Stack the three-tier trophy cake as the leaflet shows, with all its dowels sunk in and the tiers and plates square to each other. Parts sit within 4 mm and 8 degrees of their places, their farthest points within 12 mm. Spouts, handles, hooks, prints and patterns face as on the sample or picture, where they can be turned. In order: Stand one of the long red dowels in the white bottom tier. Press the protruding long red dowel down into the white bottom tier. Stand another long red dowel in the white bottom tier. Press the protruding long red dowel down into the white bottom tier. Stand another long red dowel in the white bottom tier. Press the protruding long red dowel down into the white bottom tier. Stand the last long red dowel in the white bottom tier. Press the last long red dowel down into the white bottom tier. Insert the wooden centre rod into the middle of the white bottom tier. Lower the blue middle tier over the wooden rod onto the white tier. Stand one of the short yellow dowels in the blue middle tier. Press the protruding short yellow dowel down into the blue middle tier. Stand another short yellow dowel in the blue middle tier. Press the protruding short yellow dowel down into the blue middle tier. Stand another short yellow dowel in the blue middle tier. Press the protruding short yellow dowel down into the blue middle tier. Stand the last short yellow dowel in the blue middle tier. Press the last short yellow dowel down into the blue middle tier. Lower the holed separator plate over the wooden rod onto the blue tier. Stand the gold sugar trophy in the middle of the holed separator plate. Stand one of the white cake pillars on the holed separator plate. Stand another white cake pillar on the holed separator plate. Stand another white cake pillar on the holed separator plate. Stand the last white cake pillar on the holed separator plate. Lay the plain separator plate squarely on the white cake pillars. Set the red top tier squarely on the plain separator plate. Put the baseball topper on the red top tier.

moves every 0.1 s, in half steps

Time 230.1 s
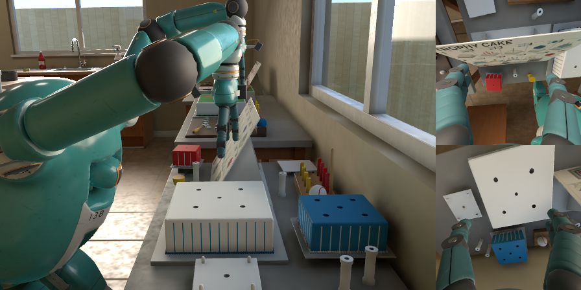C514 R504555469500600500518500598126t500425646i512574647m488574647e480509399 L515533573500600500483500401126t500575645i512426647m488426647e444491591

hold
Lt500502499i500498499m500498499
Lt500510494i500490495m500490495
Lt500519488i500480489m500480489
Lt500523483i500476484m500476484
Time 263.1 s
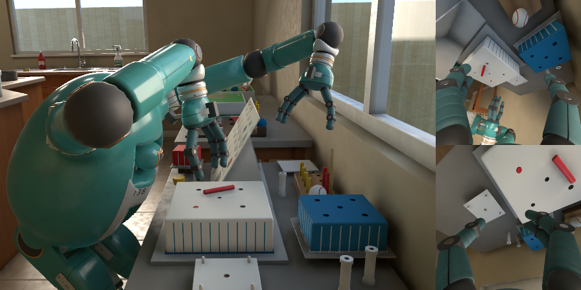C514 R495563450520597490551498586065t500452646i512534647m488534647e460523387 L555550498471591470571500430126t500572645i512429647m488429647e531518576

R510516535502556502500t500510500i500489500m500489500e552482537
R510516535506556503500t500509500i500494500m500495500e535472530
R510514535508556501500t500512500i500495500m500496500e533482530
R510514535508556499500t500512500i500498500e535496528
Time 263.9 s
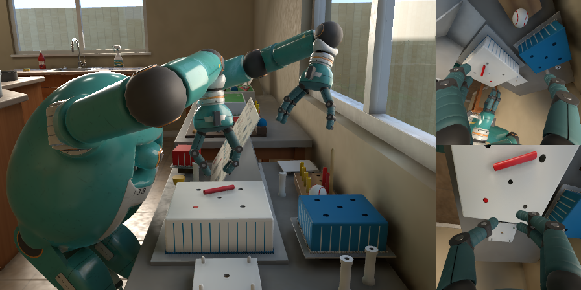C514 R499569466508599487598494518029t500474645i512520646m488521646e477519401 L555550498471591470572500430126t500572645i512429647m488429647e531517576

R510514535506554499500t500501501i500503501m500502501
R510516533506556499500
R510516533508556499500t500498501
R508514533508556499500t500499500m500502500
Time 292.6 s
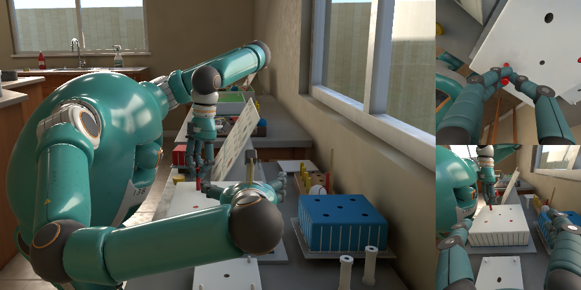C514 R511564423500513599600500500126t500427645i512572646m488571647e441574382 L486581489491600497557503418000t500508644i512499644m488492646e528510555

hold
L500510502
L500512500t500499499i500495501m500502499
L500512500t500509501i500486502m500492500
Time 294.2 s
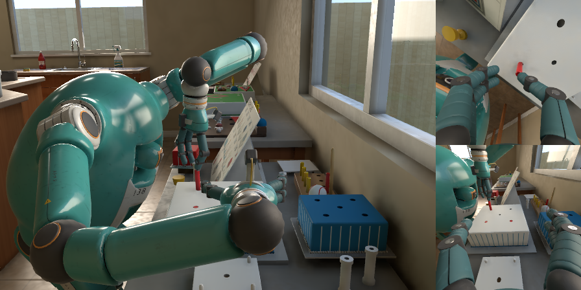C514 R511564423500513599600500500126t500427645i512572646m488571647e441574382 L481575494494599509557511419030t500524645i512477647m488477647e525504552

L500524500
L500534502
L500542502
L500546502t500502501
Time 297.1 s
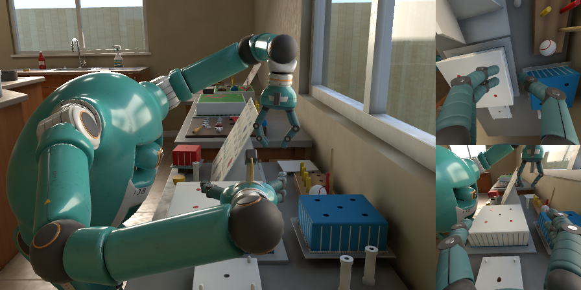C514 R511564423500514599600500500126t500427645i512572646m488571647e441574382 L538564498495600502597505477030t500524645i512477647m488477647e527506570

L585548549500466496500
L587550549500466496500
L587548549499466494500
L585548549500466496500
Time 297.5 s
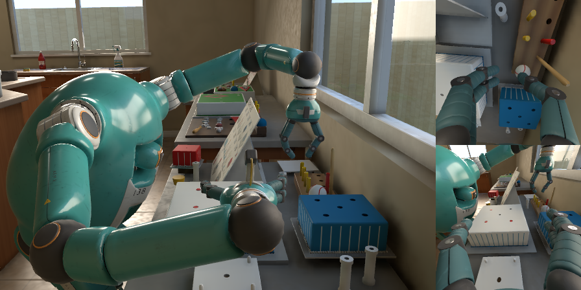C514 R511564423500513599600500500126t500427645i512572646m488571647e441574382 L557575509497600500600503502030t500524645i512477647m488477647e529512578

L585548549500466496500
L585548549500466496500
L575542543498470496500
L562534536500474496500
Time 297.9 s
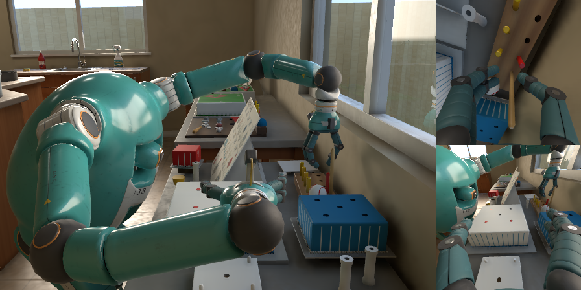C514 R511564423500513599600500500126t500427645i512572646m488571647e441574382 L574585519499600500596501526030t500524645i512477647m488477647e531519580

L543524525500482496500
L528516516500490498500
L513508508500494498500
hold
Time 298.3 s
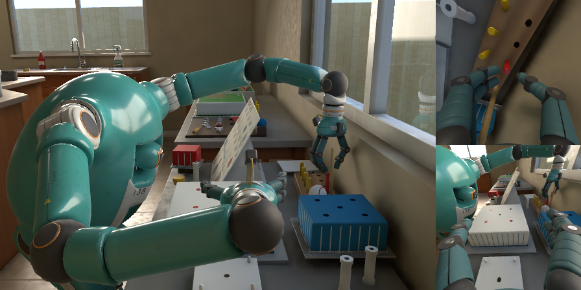C514 R511564423500513599600500500126t500427645i512572646m488571647e441574382 L580588521501600500594499534030t500524645i512477647m488477647e532521580

hold
L500508498t500496500i500504500m500504500
L502520498t500495500i500505500m500505500
L502528498t500495500i500505500m500505500
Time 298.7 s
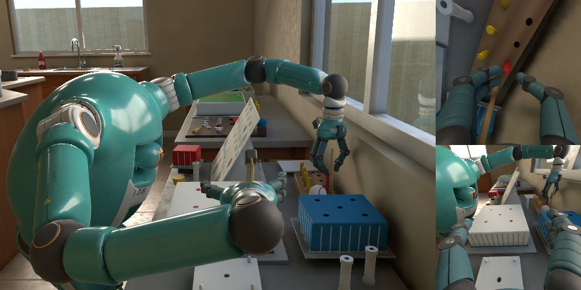C514 R511564423500513599600500500126t500427645i512572646m488571647e441574382 L580590521501600500594499534023t500521645i512480647m488480647e532522580

L502530500t500495500i500505500m500505500
L500526500t500495500i500505500m500505500e502506496
L500520500t500495500i500505500m500505500e503502494
Lt500495500i500505500m500505500
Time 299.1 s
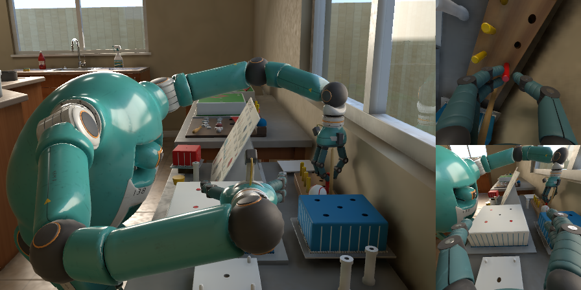C514 R511564423500513599600500500126t500427645i512572646m488571647e441574382 L580595521501600500594499533012t500515645i512486647m488486647e532524579

Lt500495500i500505500m500505500
L500500500t500495500i500505500m500505500
Lt500495500i500505500m500505500
Lt500497500i500505500m500505500
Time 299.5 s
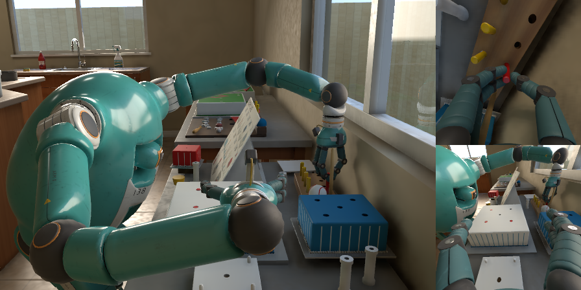C514 R511564423500513599600500500126t500427645i512572646m488571647e441574382 L580595521501600500594499534003t500511646i512490647m488490647e532524579

Lt500499499i500501499m500501499
Lt500496498i500503498m500503498
L500498500t500492496i500505497m500504497
L500486500t500491496i500507497m500506497
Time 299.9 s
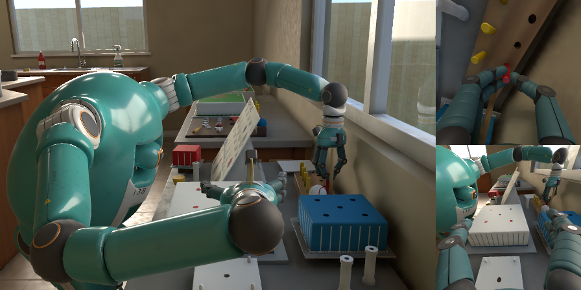C514 R511564423500513599600500500126t500427645i512572646m488571647e441574382 L580595521501600500594499534001t500510645i512491646m488492646e532524579

L500470500m500505498
L498456500
L494446497
L477434489
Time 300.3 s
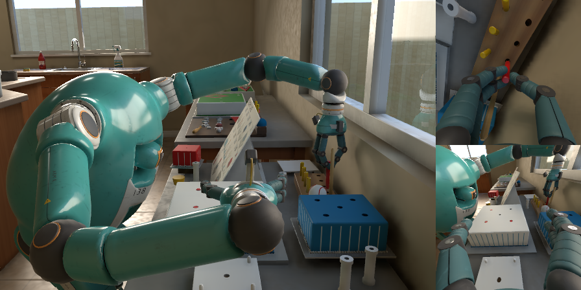C514 R511564423500513599600500500126t500427645i512572646m488571647e441574382 L579585521501600500594499534001t500509645i512491646m488492646e531520579

L456428479m500505498
L433442468
L416460460
L409468455
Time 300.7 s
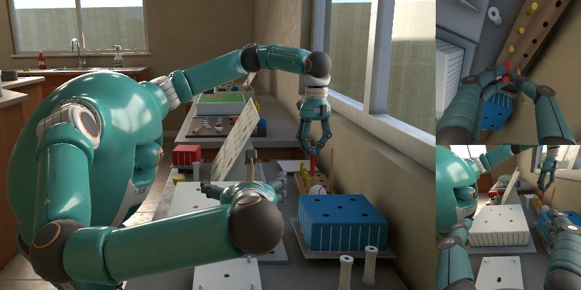C514 R511564423500513599600500500126t500427645i512572646m488571647e441574382 L563573513502600500594498534000t500509645i512491646m488492646e529513581

L409468455e487464488
L407470454
L407472454
L407478454
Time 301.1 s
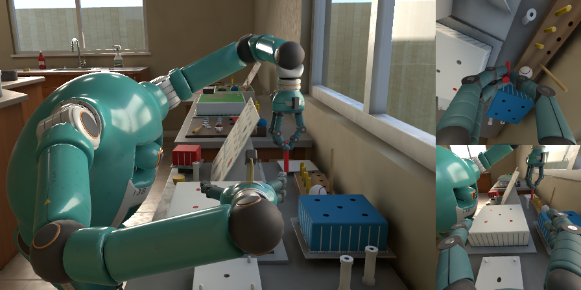C514 R511564423500513599600500500126t500427645i512572646m488571647e441574382 L543567504502600500594498534000t500509645i512491646m488492646e526505578

L407486454
L407498452
L409508455
L420516460
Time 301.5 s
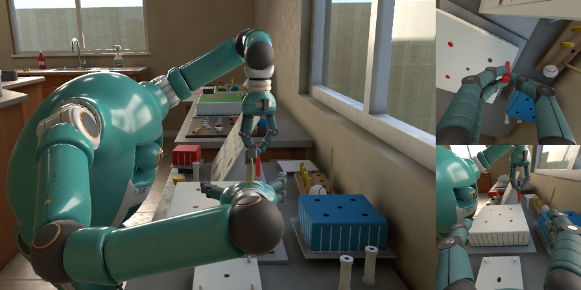C514 R511564423500513599600500500126t500427645i512572646m488571647e441574382 L522567494502600500594499534000t500509645i512491646m488493646e525501570

L435520468
L454518478
L471510486
L487504494
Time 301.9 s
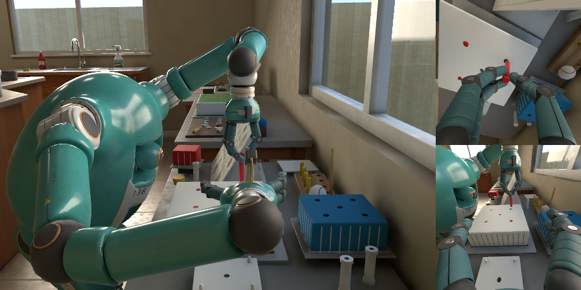C514 R511564423500513599600500500126t500427645i512572646m488571647e441574382 L513570490501600500594499534000t500509645i512491646m488493646e524500564

L496502498
hold
hold
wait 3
L502500502
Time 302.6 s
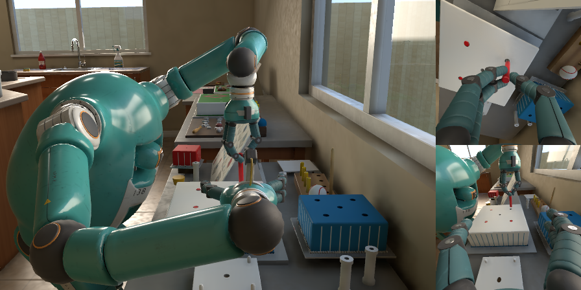C514 R511564423500513599600500500126t500427645i512572646m488571647e441574382 L513570489501600500594499534000t500509645i512491646m488493646e524501564

hold
hold
hold
L500508500500500504500
L500514500499500506500
